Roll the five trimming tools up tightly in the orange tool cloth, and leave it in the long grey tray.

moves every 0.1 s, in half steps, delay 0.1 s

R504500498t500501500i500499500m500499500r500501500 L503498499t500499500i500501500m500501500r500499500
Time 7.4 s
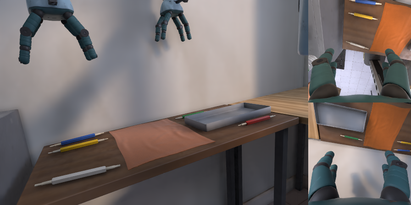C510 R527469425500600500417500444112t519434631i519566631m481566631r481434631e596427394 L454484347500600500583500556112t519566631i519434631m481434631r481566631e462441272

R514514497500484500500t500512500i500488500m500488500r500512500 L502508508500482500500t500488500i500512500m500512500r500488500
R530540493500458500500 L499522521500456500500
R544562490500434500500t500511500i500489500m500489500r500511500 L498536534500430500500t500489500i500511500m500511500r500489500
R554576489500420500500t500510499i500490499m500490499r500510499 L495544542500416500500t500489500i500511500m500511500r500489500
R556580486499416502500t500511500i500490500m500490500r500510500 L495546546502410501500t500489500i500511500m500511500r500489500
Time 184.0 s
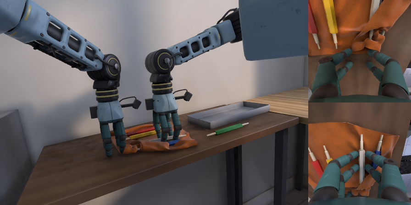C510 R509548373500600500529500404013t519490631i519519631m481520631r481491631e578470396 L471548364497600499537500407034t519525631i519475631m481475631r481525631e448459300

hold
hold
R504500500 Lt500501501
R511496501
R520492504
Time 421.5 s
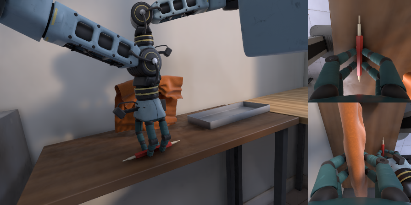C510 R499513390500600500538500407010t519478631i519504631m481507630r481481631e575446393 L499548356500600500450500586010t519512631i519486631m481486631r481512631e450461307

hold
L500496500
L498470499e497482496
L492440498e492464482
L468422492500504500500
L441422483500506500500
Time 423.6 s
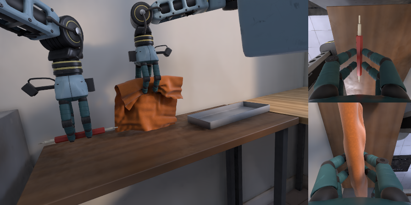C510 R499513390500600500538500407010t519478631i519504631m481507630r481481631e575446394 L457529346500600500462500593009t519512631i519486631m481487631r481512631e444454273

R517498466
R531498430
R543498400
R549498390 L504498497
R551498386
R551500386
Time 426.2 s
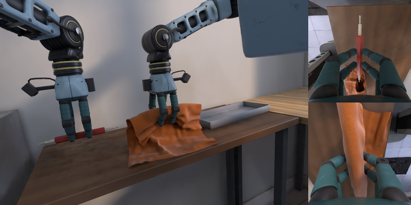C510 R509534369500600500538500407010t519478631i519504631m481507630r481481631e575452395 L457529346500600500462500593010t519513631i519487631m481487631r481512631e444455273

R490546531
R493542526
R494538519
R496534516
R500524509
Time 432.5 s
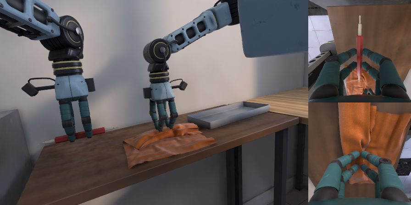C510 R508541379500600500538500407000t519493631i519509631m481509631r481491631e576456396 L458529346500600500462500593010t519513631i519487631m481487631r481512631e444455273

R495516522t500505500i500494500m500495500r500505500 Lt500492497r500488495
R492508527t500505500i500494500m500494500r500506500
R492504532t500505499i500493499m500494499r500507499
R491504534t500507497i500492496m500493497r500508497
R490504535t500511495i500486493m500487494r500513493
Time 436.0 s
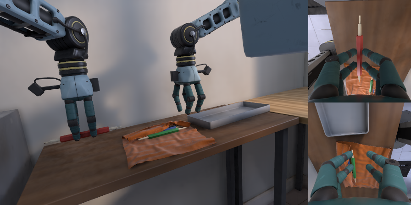C510 R532531385499600501537501407030t519477631i519523631m481523631r481477631e600446404 L461530348500600500462500593010t519513631i519487631m481487631r481513631e444454277

R573522408e513494501 L610516562e517492607
R560524407 L610516562e525494612
R543518430 L611516561
R525510459 L610516562
L610516562
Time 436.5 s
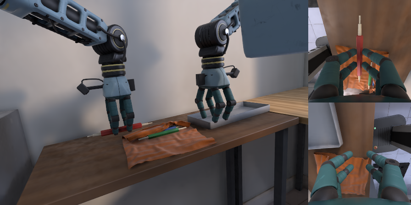C510 R545534371499600501537501407030t519477631i519523631m481523631r481477631e604445405 L479533359499600499462501593010t519513631i519487631m481487631r481513631e447453297

L608516561
L600520555
L590524545
L577530535
L563534526
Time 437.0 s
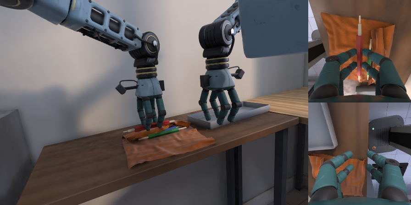C510 R547535368500600500538500407030t519477631i519523631m481523631r481477631e604445405 L501537373499600499462501593010t519513631i519487631m481487631r481513631e456456317

L545538518
L529540509
L516540504
L507538499t500494497i500511495m500511495r500491496
L503526499t500498499i500504499m500504499r500497499
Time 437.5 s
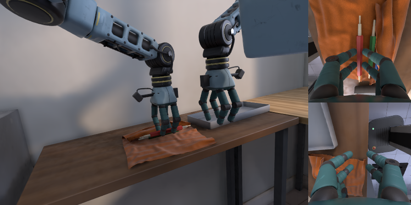C510 R547535368500600500538500407030t519477631i519523631m481523631r481477631e604445405 L509544377500600499462501593010t519513631i519487631m481487631r481513631e462461324

Lt500501500i500499500m500499500r500501500
Lt500503500i500497500m500497500r500503500
Lt500504500i500496500m500496500r500504500
L501500498
hold
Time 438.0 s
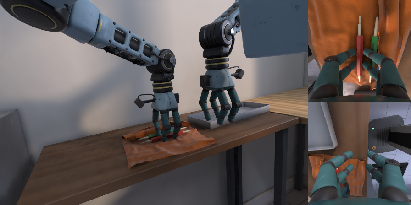C510 R547535368500600500538500407030t519477631i519523631m481523631r481477631e604445405 L510548377500600500462500593015t519516631i519484631m481484631r481516631e463462325

hold
hold
hold
hold
hold
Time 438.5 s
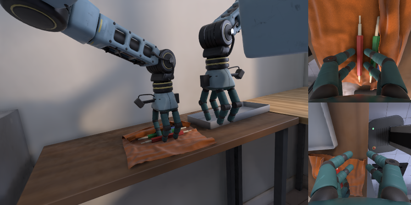C510 R547535368500600500538500407030t519477631i519523631m481523631r481477631e604445405 L510548377500600500462500593019t519517631i519482632m481482632r481518631e463463325

L501494498
L501474498e498482499
L499452497t500505500i500496500m500496500r500504500
L494436485
L487434470
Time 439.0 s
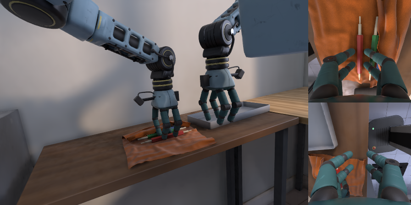C510 R547535368500600500538500407030t519477631i519523631m481523631r481477631e604445405 L510546377500600500462500593019t519518631i519482632m481482632r481518631e462460324

L474450447t500501500
L462470427
L455488411
L453496403
L454500402
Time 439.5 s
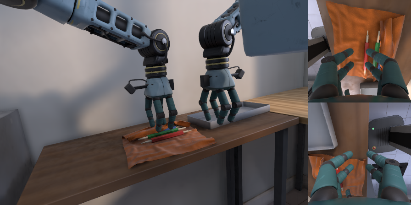C510 R547535368500600500538500407030t519477631i519523631m481523631r481477631e604445405 L505536367500600501462499593028t519522631i519478632m481478632r481522631e455455315

L455500407
L468500430
L482500458
hold
hold
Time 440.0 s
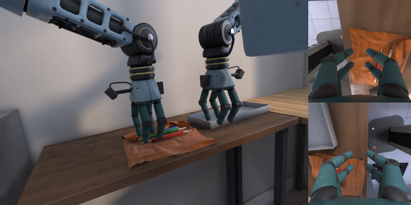C510 R547535368500600500538500407030t519477631i519523631m481523631r481477631e604445405 L497536351500600501462500593028t519522631i519478632m481478632r481522631e448454300

hold
hold
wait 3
L498500499
hold
hold
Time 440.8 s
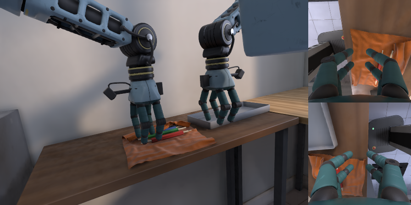C510 R547535368500600500538500407030t519477631i519523631m481523631r481477631e604445405 L497536351500600500462500593028t519522631i519478632m481478632r481522631e448454299

hold
hold
R471508486t500498500i500501500m500501500r500499500 L503516499t500503500i500497500m500497500r500503500e502498508
R440516476 L502532501e501506510
R416522466t500499500 L500542500t500502500
R406524464 L498540499
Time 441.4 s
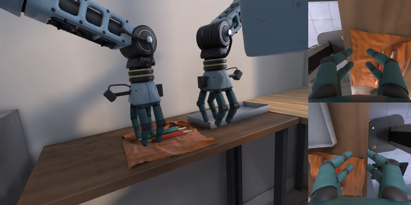C510 R544536367500600500537500407032t519476631i519524631m481524631r481476631e600446404 L497538351500600500462500593031t519524631i519476632m481477632r481523631e448455300

R412528465 L499532497
R426534469 L502526496
R451538478 L504522497
R473538487 L503522499
R489538494 L503522499
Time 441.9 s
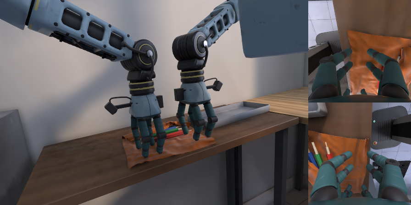C510 R528542360501600500538500407033t519476631i519524631m481524631r481476631e583452399 L496545351500600500462500593033t519525631i519475632m481475632r481524631e448458301

R498536499 L502520501
R503526499 L503516499
Rt500505500i500494500m500494500r500506500 Lt500495500i500506500m500506500r500494500
hold
Rt500505500i500494500m500494500 Lt500495500i500506500m500506500
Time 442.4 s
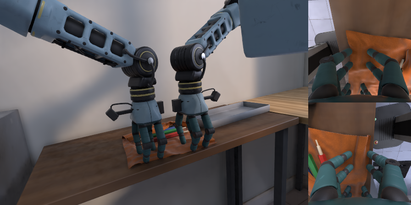C510 R527548360500600500537500407031t519476631i519523631m481523631r481476631e581456399 L496548351500600500462500593031t519524631i519476632m481476631r481524631e449459302

Rt500505500i500494500m500494500r500506500 Lt500495500i500507500m500506500r500494500
Rt500505500i500494500m500494500r500506500 Lt500495500i500506500m500506500r500494500
Rt500505500i500494500m500494500 Lt500495500i500507500m500506500r500494500
Rt500505500i500494500m500494500r500506500 Lt500495500i500507500m500505500r500494500
Rt500505500i500494500m500494500r500506500 Lt500495500i500507499m500505500r500494500
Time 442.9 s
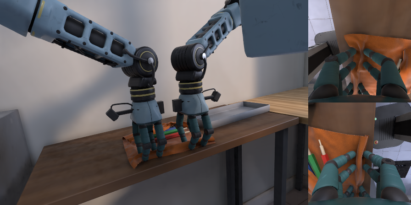C510 R527548360499600500537500407014t519484631i519515632m481514631r481484631e581456399 L497548351500600500462500593014t519516631i519485632m481484631r481516631e449459302

Rt500505500i500494500m500494500 Lt500495500i500507499m500505500r500494500
Rt500505500i500494500m500494500r500505500 Lt500495500i500506500m500505500r500495500
Rt500505500i500494500m500494500r500505500 Lt500495500i500505500m500505500r500495500
Rt500505500i500494500m500494500r500505500 Lt500495500i500505500m500505500r500495500
Rt500506500i500493499m500493499r500506500 Lt500499500i500507499m500505500r500495500
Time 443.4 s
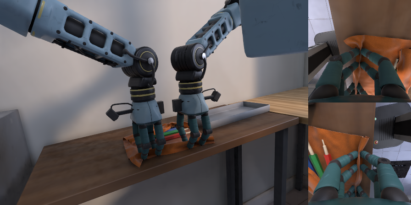C510 R527548360500600500537500407001t519491631i519508632m481507632r481490632e581456399 L497548351500600500462500593000t519509631i519493632m481491631r481509631e449459302

Rt500505499r500502499 Li500502499m500506500r500494499
Rt500508497i500489495m500488495r500511496 Lt500499499m500507499r500498499
Rt500513494i500481490m500480490r500519491 L501506498t500492497i500510495m500508496r500491496
Rt500517491i500475486m500475486r500524487 Lt500488495i500517492m500515492r500483492
Lt500484493i500523488m500520488r500477488
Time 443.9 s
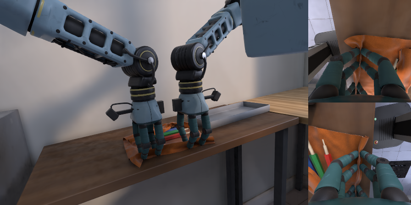C510 R527548360500600500538500407000t519492632i519507633m481506633r481490632e581456399 L497548351500600500462500593000t519509632i519493632m481493632r481509632e449459302

hold
Rt500516492
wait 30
R501504498 L502504496
R504496493 L503494490
R508488481 L508486481
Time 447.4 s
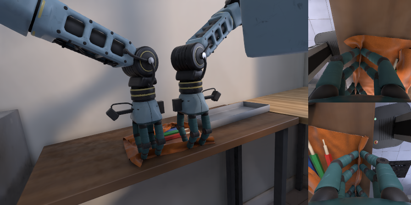C510 R527548360500600500538500407000t519492632i519507633m481506633r481490632e581456399 L497548351500600500462500593000t519509632i519493632m481492632r481508632e449459302

R514486467r500524488 L514484467t500484492
R520486452 L520486456
R524490444 L523492446
R525492443e482490490 L523494446
R520480456 L519484453
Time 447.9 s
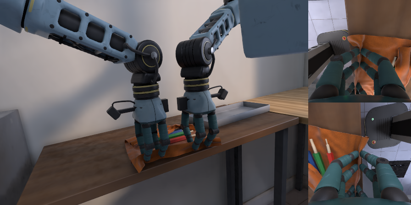C510 R530546353500600500538500407000t519492632i519507633m481506633r481491632e580455398 L499546344500600500462500593000t519509632i519494632m481492632r481508632e448459299

R512464474 L516470467
R504448502498500499500 L508454490
R496440528496500498500 L499442513498500499500
R488442551493500496500 L493442537495500497500
R482448566490500497500 L486446554490500497500
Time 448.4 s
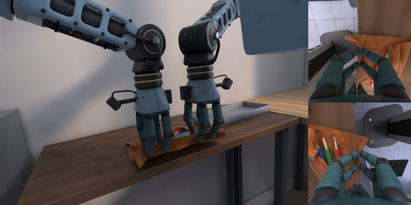C510 R531538351500600499537499407000t519492632i519507633m481506633r481491632e580450398 L501539341500600500462500593000t519509632i519494632m481492632r481508632e447456296

R478460577489500496500 L483456568489502496500
R477470583489500496500 L481464576489502496500e520480547
R478484586489500496500 L479478580489500496500
R476496585490500497500 L479492580489500496500
R478510582490500497500 L480508578491500495500
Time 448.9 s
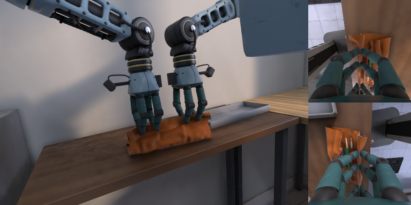C510 R526531366503600492537491408000t519492632i519507633m481506633r481491632e588450401 L497532354503600492463509592000t519509632i519493632m481492632r481508632e449452302

R478522577490500497500 L481524572491500495500
R480532569491500495500 L482534563493500496500
R482536563493500496500 L484538555492500498500
R484538555495500497500 L486538547492500498500
R487536550494500499500 L488536543494500499500
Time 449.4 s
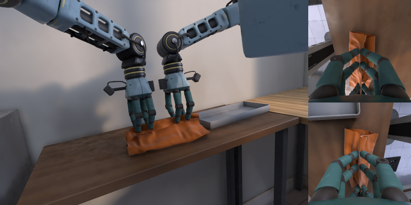C510 R521536380506599485537484409000t519492632i519507633m481506633r481491632e589455402 L493536367506599485463516592000t519509632i519493632m481492632r481508632e453455312

R487530545 L488530539496500498500
R487522541496500500500 L490522535498500499500
R486514538 L489512533
R487508536 L490508531498500499500
R488506534500500500500 L490504531
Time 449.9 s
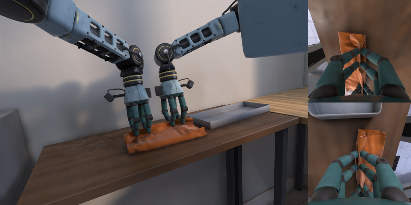C510 R518541389507598481537480409000t519492632i519507633m481506633r481491632e587461401 L490541375507598482464520591000t519509632i519493632m481492632r481508632e458460319

R489504533 L489504533
R489504533498500499500 L487504532
R489502533 L488504530
R492502523 L493502521
hold
